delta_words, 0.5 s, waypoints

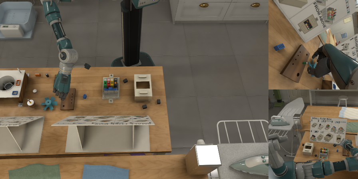R -353 1107 588, -38 92 -8, 6 -6 -100, 21, tips 15 22 124, 15 71 125, 6 44 74, -10 40 66, -21 39 59. Base. Camera 1172, 2 87 49, 100 -2 0

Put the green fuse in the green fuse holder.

R down 8 cw 1 close 1t500502500i500498500m500500500r500500500l500500500 B500500500
